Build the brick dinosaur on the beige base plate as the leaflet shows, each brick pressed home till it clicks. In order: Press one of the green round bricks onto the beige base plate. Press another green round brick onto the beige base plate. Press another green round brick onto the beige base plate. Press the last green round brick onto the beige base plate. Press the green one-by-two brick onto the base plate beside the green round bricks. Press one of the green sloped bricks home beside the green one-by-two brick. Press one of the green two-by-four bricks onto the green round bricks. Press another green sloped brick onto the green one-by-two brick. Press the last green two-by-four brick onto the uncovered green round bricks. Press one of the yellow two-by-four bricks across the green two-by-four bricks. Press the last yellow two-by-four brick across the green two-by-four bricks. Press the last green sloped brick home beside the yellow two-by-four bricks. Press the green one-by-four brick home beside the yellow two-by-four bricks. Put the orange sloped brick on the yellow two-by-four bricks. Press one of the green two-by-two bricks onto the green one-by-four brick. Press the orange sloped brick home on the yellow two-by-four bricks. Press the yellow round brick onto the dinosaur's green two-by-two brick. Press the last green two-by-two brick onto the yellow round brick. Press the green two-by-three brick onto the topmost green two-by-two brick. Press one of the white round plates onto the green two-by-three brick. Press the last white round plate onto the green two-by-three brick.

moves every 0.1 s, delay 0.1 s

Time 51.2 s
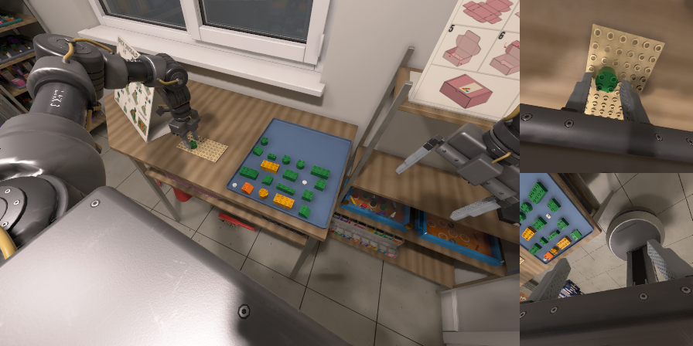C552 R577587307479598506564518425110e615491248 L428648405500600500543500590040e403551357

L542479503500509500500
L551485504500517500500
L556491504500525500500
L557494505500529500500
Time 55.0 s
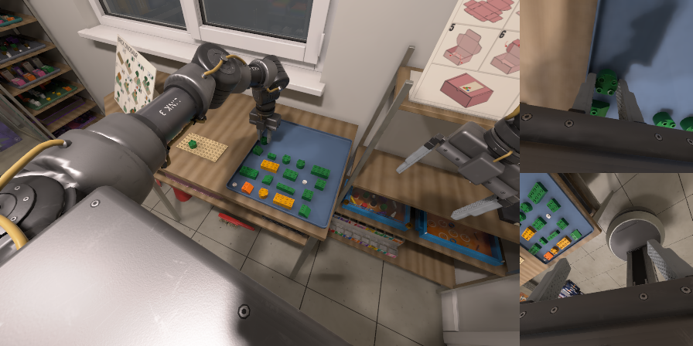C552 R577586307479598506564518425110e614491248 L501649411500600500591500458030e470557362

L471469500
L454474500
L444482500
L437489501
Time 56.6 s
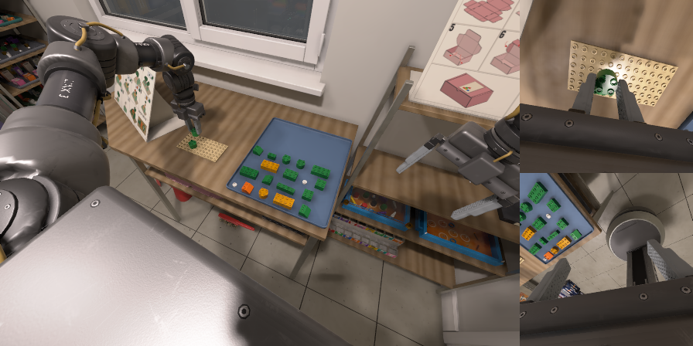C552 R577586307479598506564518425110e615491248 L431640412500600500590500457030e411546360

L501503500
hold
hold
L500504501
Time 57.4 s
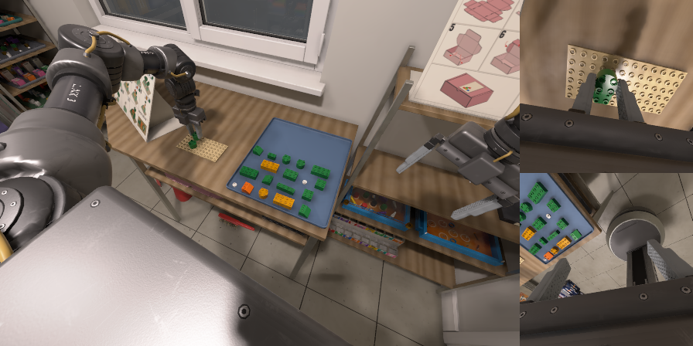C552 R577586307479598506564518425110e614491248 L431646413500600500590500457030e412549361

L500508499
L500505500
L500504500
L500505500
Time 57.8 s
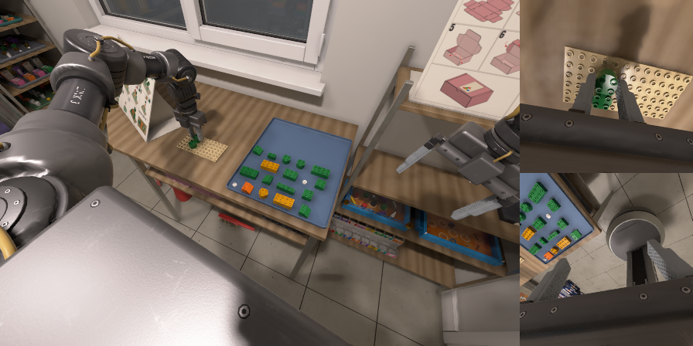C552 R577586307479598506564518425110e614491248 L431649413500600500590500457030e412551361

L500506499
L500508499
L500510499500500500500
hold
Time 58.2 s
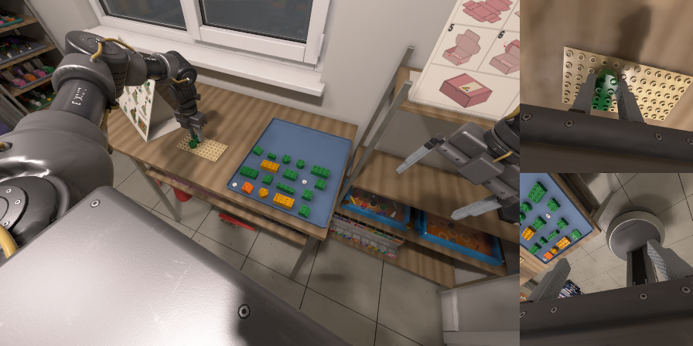C552 R577586307479598507564519425110e614491249 L431650413500600501590501457030e413552361

L500508500
hold
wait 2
L500504500
L500501500499500500510
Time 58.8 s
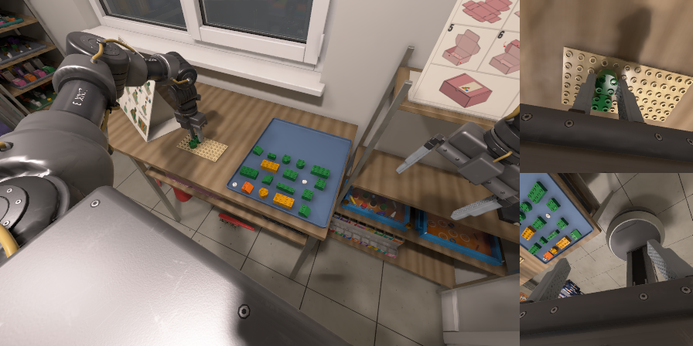C552 R577586307479598507564519425110e614491249 L431650414500600501590501457030e413552362

L500500500
hold
hold
L500498499
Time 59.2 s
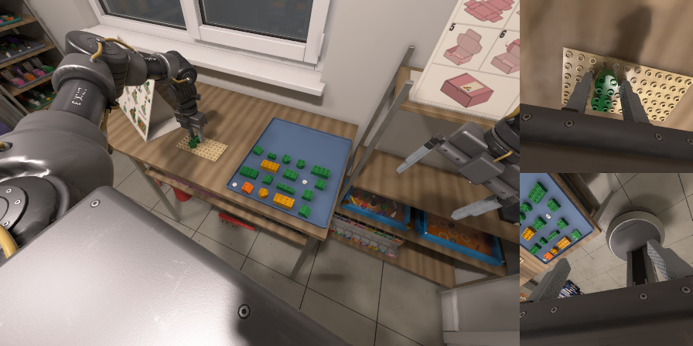C552 R577586307479598506564518425110e614491248 L431650413500600500590500457040e413552361

L500490499
L502481499
L516476495
L532477490
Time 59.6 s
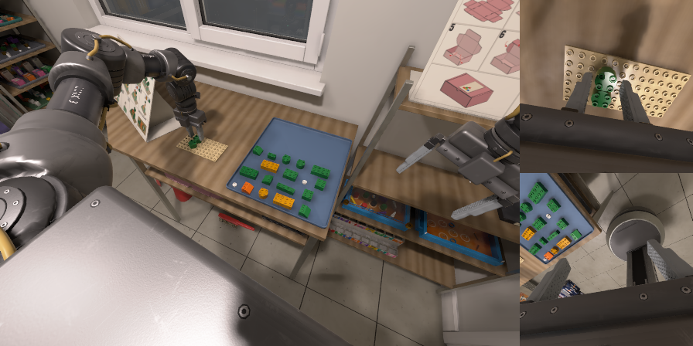C552 R577586307479598506564518425110e614491248 L431647413500600500590500457040e412550360

L548483485500501500500
L555488484500501500503
L559493483500501500500
L559495482500501500500
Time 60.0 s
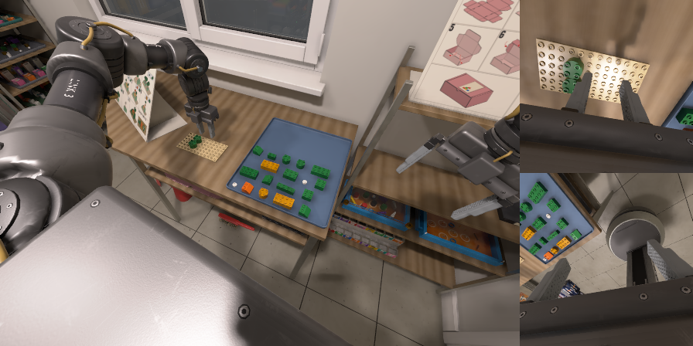C552 R577586307479598506564518425110e614491248 L447640408500600501590500456040e415545362

L559497481
L559497482500501500500
L559499482
L559500482499502500500
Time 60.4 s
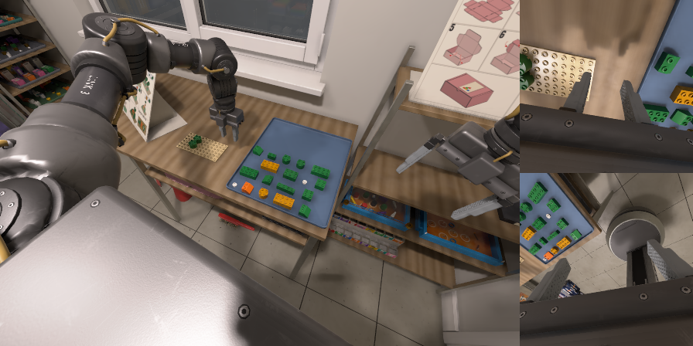C552 R577586307479598506564518425110e614491248 L470638401500600501589501455043e428545364

L559501482
L559501482
L558502482500501500500
L556503483
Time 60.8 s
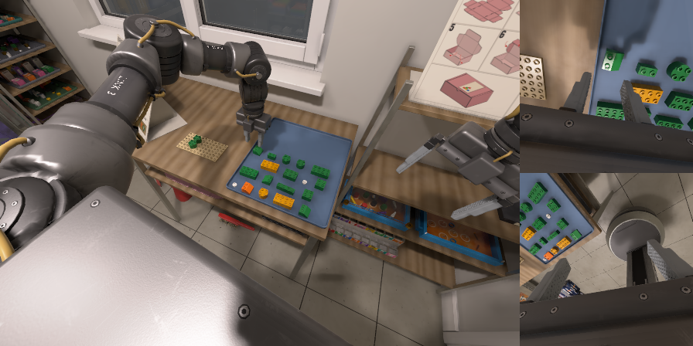C552 R577586307479598506564518425110e614491248 L493638394499600500589500454043e445546366

L552505484500501499500
L546506486500501499500
L536509489
L527511492501501500500e528506494
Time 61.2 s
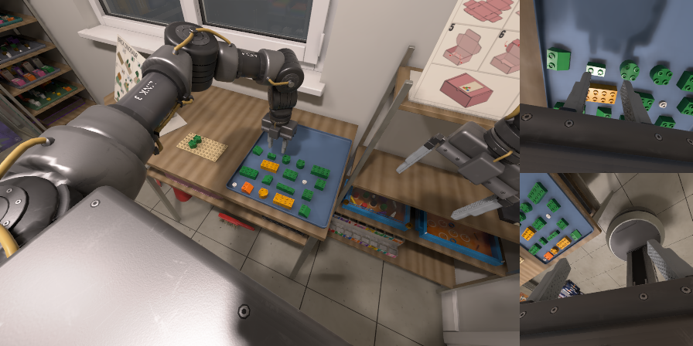C552 R577586307479598506564518425110e614491248 L514640388500600500588500452043e463549364

L515514495e517506495
L506514498500501500500
L500509500
hold
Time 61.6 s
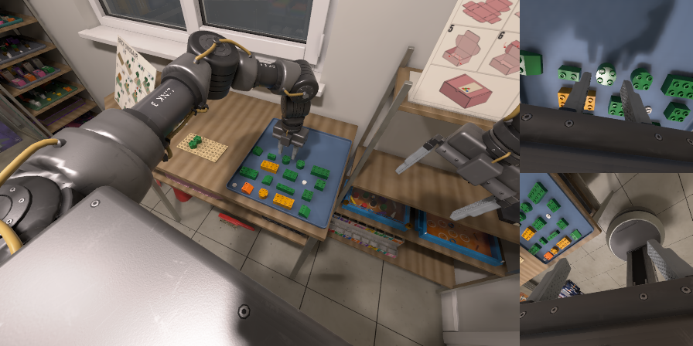C552 R577587307479598506564518425110e614491248 L521645386500600500587501451043e471552362

hold
hold
hold
L500507500
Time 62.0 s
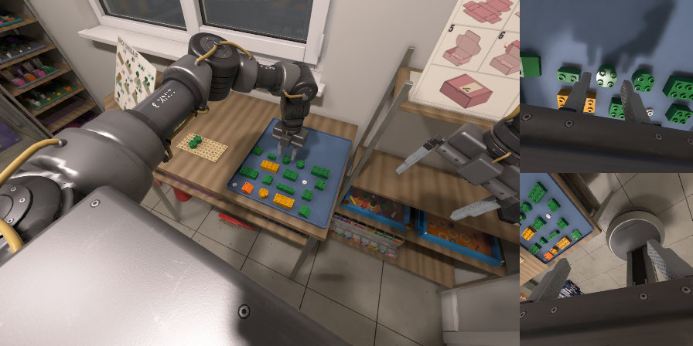C552 R577587307479598506564518425110e614491248 L521646386500600500587500451043e471553362

L500514500
L500517499
L501513500
L500507500
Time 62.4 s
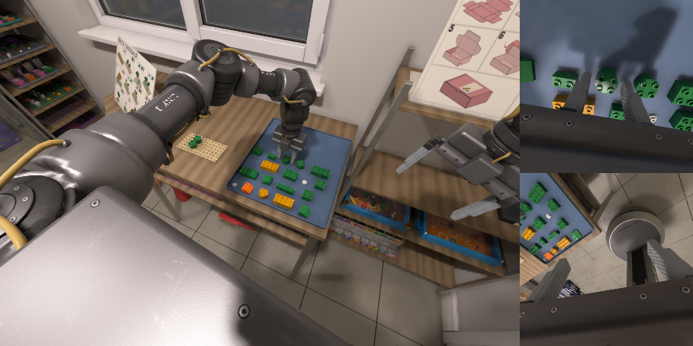C552 R577587307479598506564518425110e614491248 L521651385500600500587500451043e472555361

L500504500
hold
hold
hold
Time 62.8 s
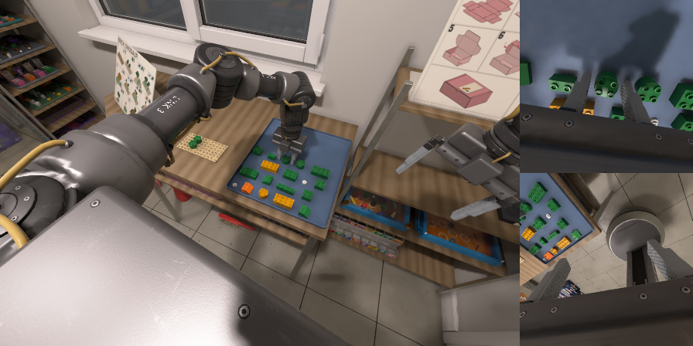C552 R577587307479598506564518425110e614491248 L522653386500600500587500451043e472557361

L500499499500501500460
L500499499500501500460
L500500500500500500460
hold
L500500500500500500490
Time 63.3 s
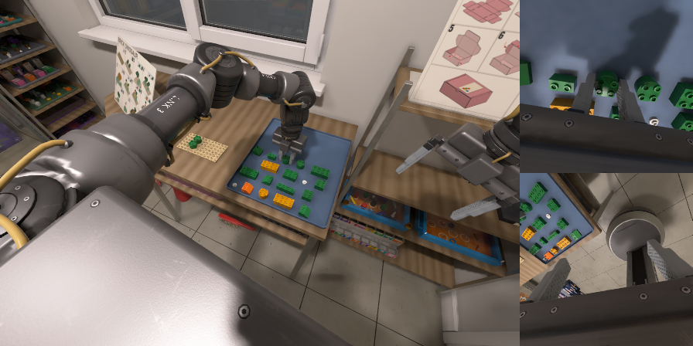C552 R577586307479598506564518425110e614491248 L522652386500600500587500451030e472557361

L500500500500500500490
L500495500500500500490
L500485500
L493475501
L479470503
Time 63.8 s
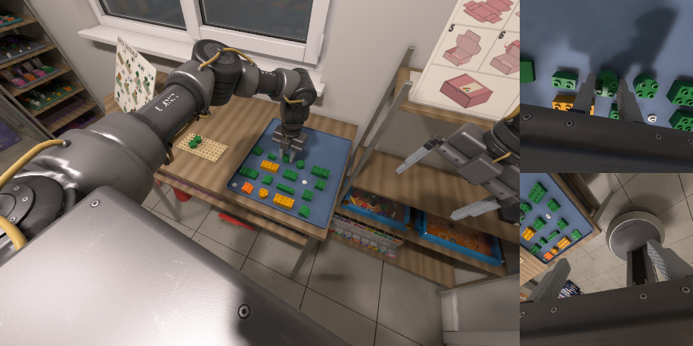C552 R577587307479598506564518425110e614491248 L522649385500600500587500451030e472555361

L463473506
L450479508
L442486509499499500500
L439490510
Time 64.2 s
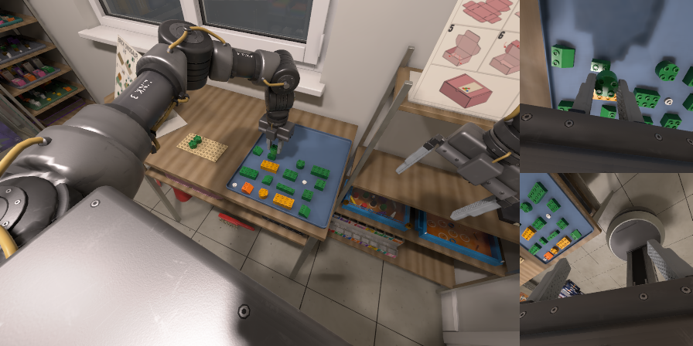C552 R577587307479598506564519425110e615491248 L507639388500600500587500451030e458548365

L438494510500498500500
L439495510
L439497510e448494495
L439498510500499500500e450495492
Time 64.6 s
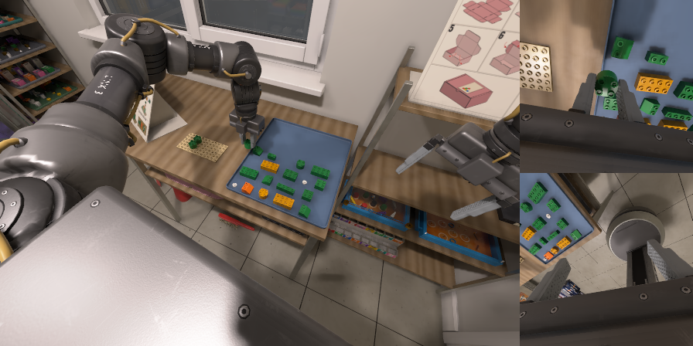C552 R577587307479598506564519425110e615491248 L482637392500600500588500453030e435545365

L439500510e452497490
L439502509500498500500e456500489
L443503509
L448505508500498501500
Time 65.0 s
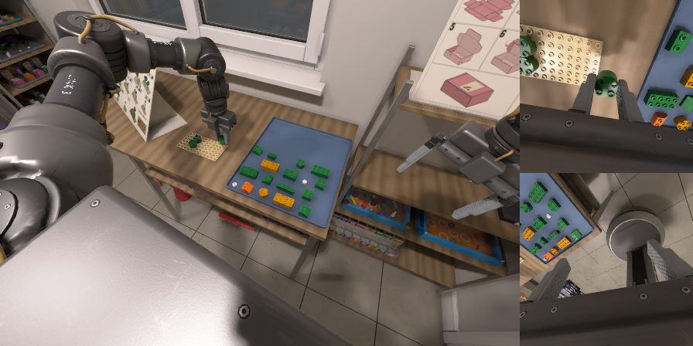C552 R577586307479598507564519425110e614491248 L459637396501600500589500454030e416544362

L458509507
L468512506
L481516503500499500500
L491516501
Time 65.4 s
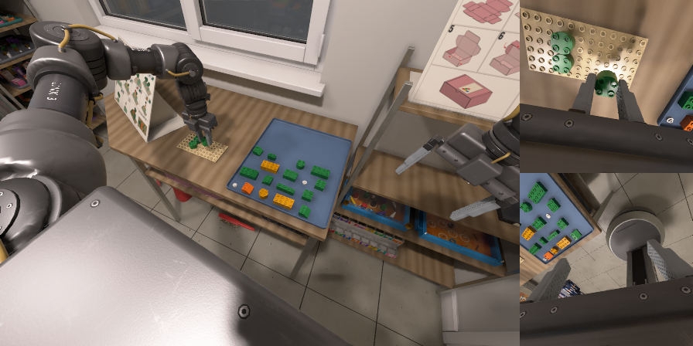C552 R577587307479598506564518425110e615491248 L443641398500600500589500455030e406546358

L498512500500499500500
L500506500
hold
hold
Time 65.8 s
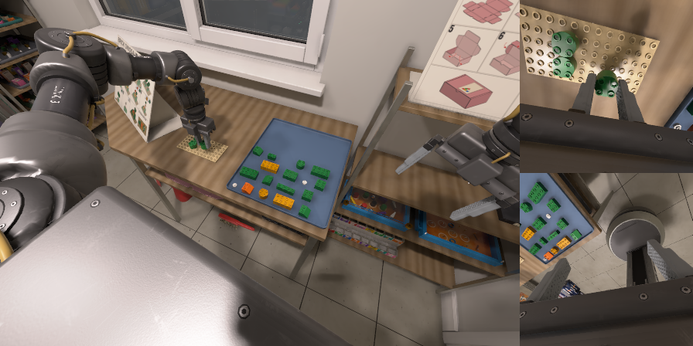C552 R577587307479598506564518425110e615491248 L442645398500600500590500457030e405549358

L500504500
L500508500
L500511500
L501511500
L500509500
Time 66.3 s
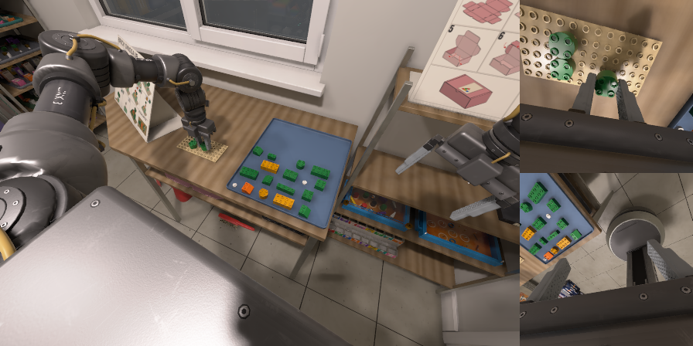C552 R577587307479598506564518425110e615491248 L442648399500600500590500457030e406550358

L500508500
L500505500
L500505500
L500505500
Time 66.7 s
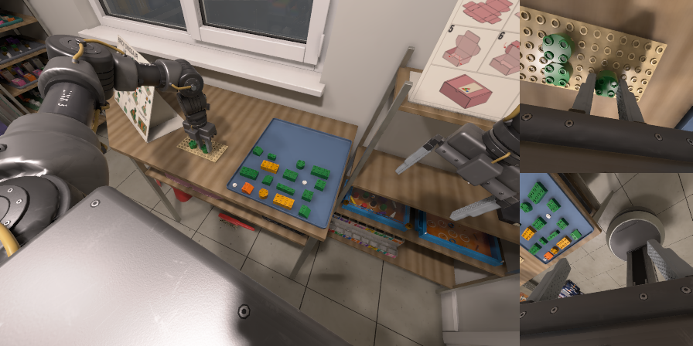C552 R577587307479598506564518425110e615491248 L442651399500600500590500456030e407552359

L500507500
L500509500
L500510500
L500509500
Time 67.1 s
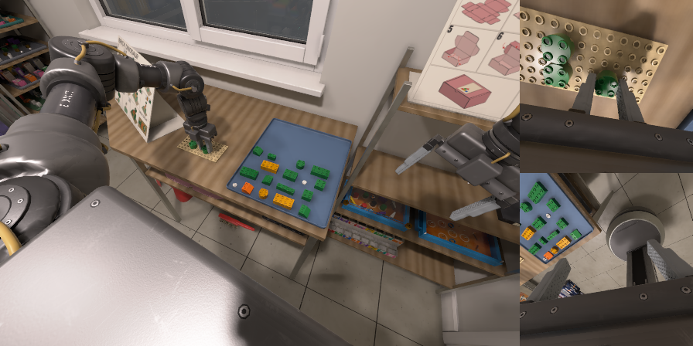C552 R577587307479598507564519425110e615491249 L442652399500600501590500456030e407553359

hold
hold
hold
L500504500
L500501500500500500510
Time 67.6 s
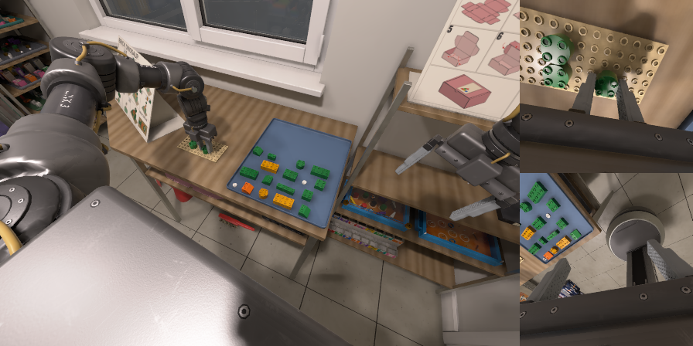C552 R577587307479598507564519425110e614491249 L442652399500600501590500456030e407553360

L500500500
hold
hold
L500498499
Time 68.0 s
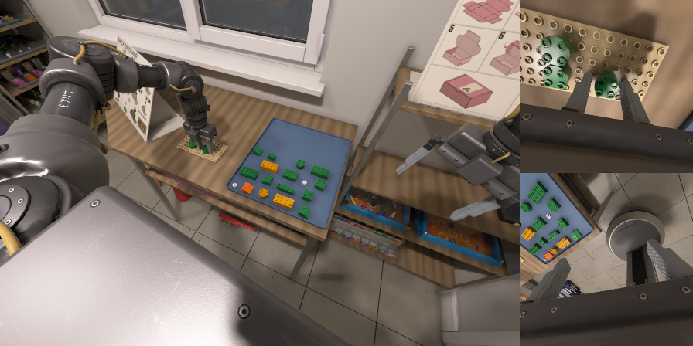C552 R577587307479598506564518425110e615491248 L442652399500600501590500456040e407553358

L500490500
L502481500
L516475497
L533476493
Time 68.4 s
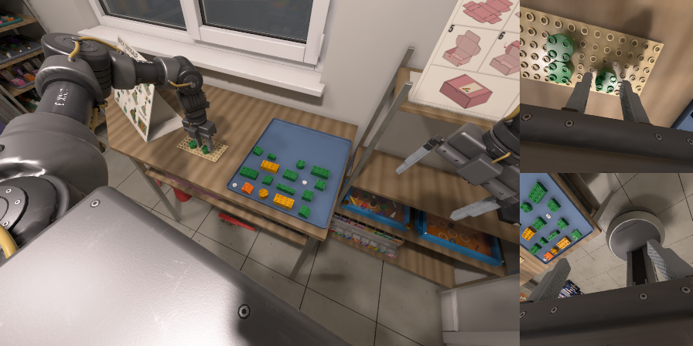C552 R577587307479598506564518425110e615491248 L443647399500600501590500457040e406551358

L549481490e527487510
L556487488499499500503
L560492487
L560494487
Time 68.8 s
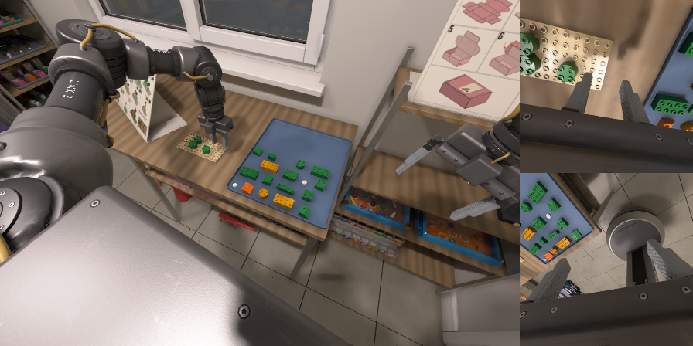C552 R577587307479598506564518425110e614491248 L461641395500600500590500457043e414547361

L560496487
L560497487500499500500
L561498487
L560499487
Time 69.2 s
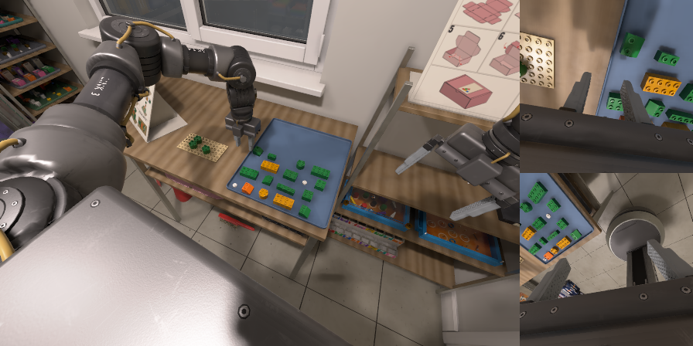C552 R577587307479598506564518425110e615491248 L485639390500600500591500458043e432547365

L560499488
L560501488500499500500
L560502488e557503493
L559503487e557502490
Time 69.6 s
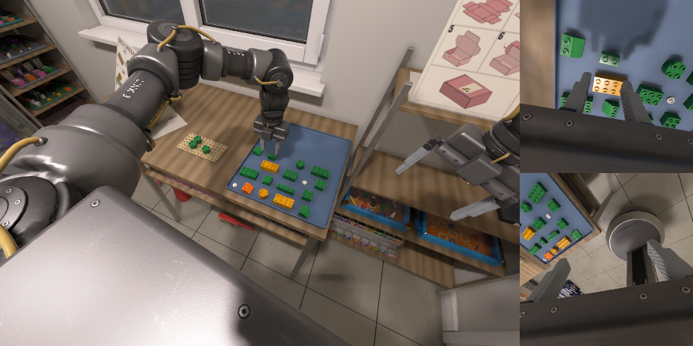C552 R577587307479598506564518425110e615491248 L509639385500600500591500459043e453548365

L554504489
L548505490
L537509492501499500500
L528511494
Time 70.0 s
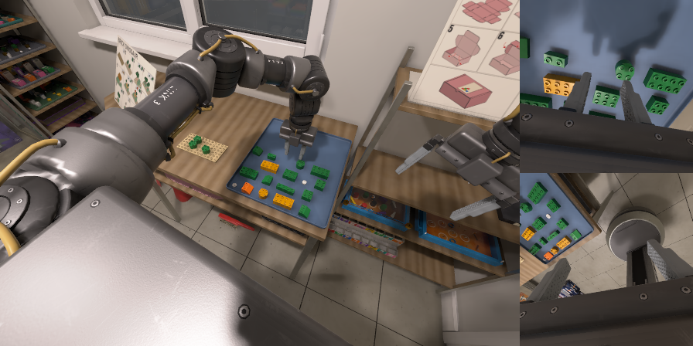C552 R577587307479598506564518425110e614491248 L529641381500600500591500459043e474550361

L516514497
L506514499
L500509500
hold
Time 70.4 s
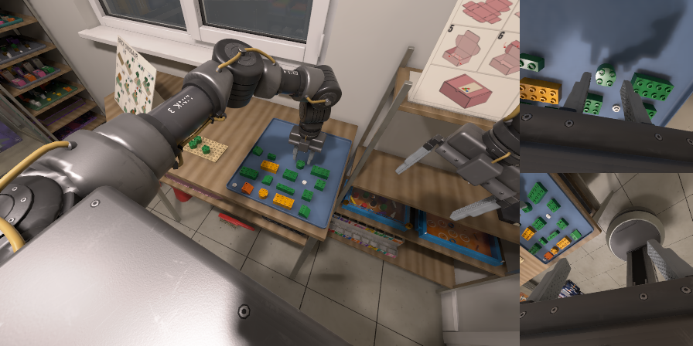C552 R577587307479598506564518425110e614491248 L535646380499600500592501460043e483554357

hold
hold
L500506500
L500513500
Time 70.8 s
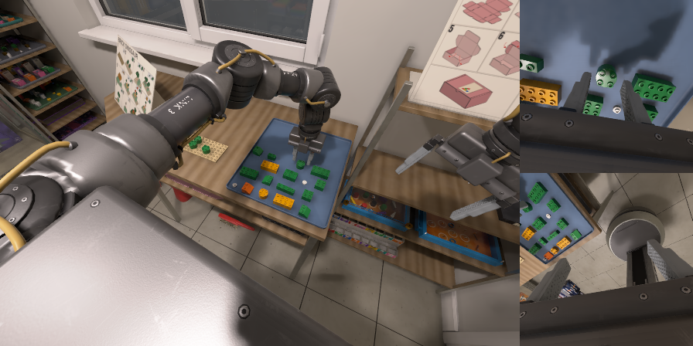C552 R577587307479598506564518425110e614491248 L535646380500600501591501460043e483554357

L500516500
L500513500
L500508499500499500500
L500504500
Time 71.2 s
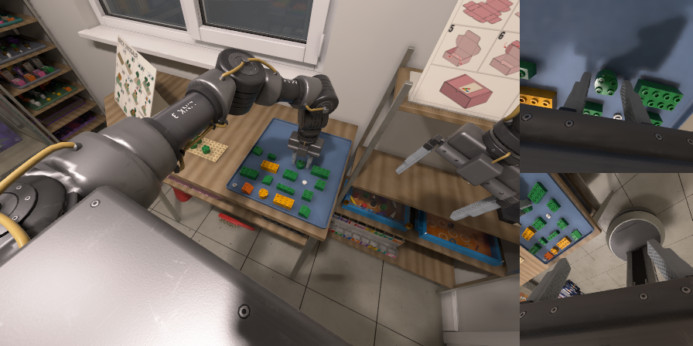C552 R577587307479598506564518425110e614491248 L535652380500600500591500460043e484558356

hold
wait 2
L500500500500500500460
L500500500500500500460
L500500499500500500460
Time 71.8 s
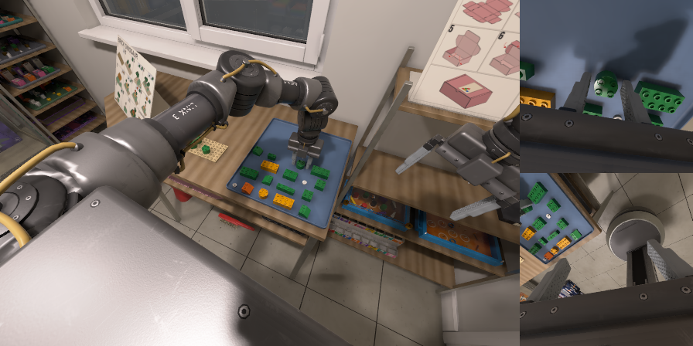C552 R577587307479598506564518425110e614491248 L535653380500600500592500460043e484559356

L500500499500500500460
hold
hold
L499494500
L499485500
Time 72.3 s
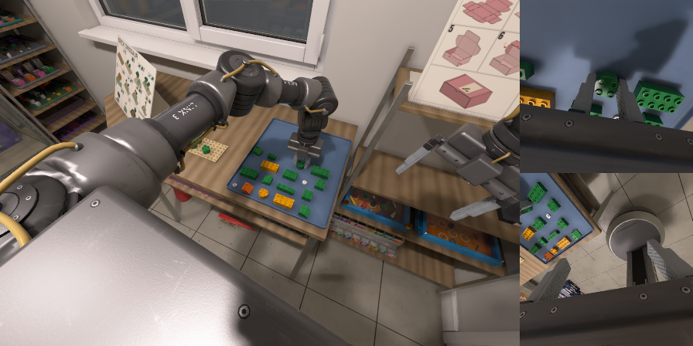C552 R577587307479598506564518425110e614491248 L535653380500600500592500460030e484559356

L493475503
L480471506
L464473510
L451480514
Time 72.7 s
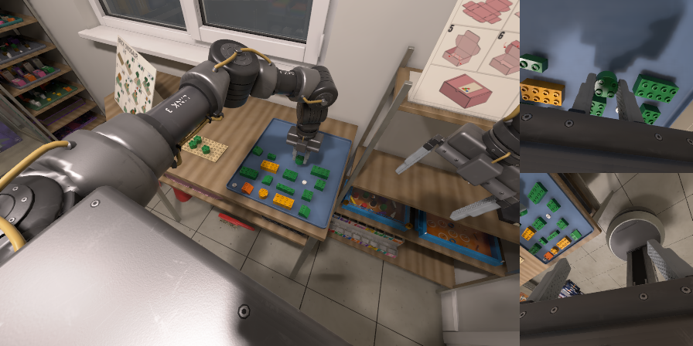C552 R577587307479598506564519425110e614491248 L531645381500600501592501460030e479553359

L443487517499501500500
L441492517
L441493517
L441494517500501500500e447491505
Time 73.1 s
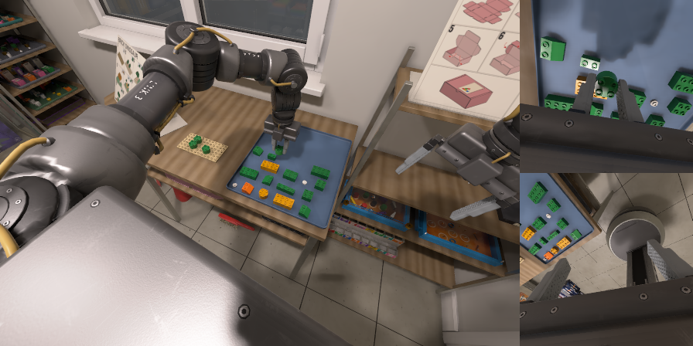C552 R577587307479598506564518425110e615491248 L511639387500600500591500460030e459548364

L441496517e450491502
L440497518
L441499517
L440500518
